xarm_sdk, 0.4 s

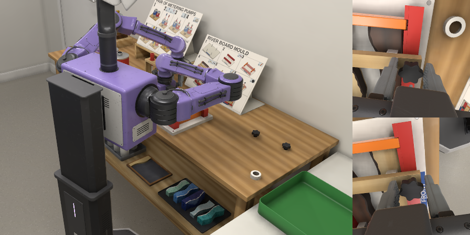R 367 -3 95, 0 0 -100, -99 16 0, 44. L 577 94 94, 0 0 -100, 95 -31 0, 44. Base. Camera -836 -976 958, 69 52 -51, 62 -79 4
right.set_servo_cartesian([367.1, -3.4, 95.1, -179.9, -0.1, -99.1])
right.set_gripper_position(395)
left.set_servo_cartesian([576.8, 94.0, 94.4, -179.8, 0.0, 71.9])
left.set_gripper_position(395)
base.move(0.0, 0.0, 0.0)

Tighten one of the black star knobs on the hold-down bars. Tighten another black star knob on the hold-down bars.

right.set_servo_cartesian([367.2, -3.8, 94.8, -179.9, -0.1, -76.6])
left.set_servo_cartesian([576.9, 94.0, 95.3, -179.8, 0.0, 94.4])
base.move(0.1, 0.0, 0.0)
